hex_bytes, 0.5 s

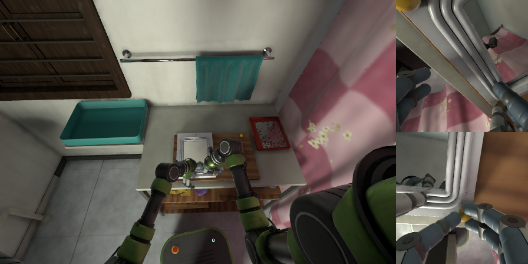R 79 821 337, 7 100 2, 97 -7 24, 2, tips 0 -10 144, 12 10 146, -12 10 146. L -6 833 315, 32 95 -1, 58 -19 79, 81, tips 0 50 145, 12 -48 146, -12 -48 147. Base. Head -11 54. Camera 1663, 0 81 58, 100 0 0

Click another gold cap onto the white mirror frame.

80980A7AE800800800EDD8007A980C8008748128008958208058048038008008007C4800800800800800800800800800800800800800800
